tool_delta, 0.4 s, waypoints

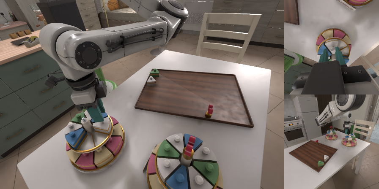R -169 309 271, 0 100 0, 11 0 -99, 26. Base. Camera 484, -7 66 75, 99 10 0

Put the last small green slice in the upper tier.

R540433478500500498508 B500500500
